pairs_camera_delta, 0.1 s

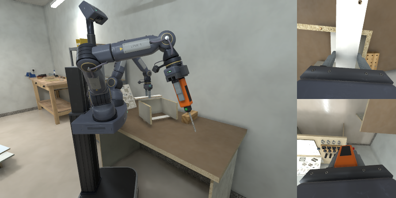R 140 -11 595, 32 95 5, 54 -23 81, 42. L -4 -27 1483, 4 98 19, -38 -16 91, 65. Base. Camera 597, -1 -96 -27

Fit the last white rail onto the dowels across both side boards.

R: position x=+0 y=-1 z=+0 grip=-10 | L: position x=+5 y=+1 z=-3 grip=-10 | base forward=+0 left=+0 turn_left=+0.0
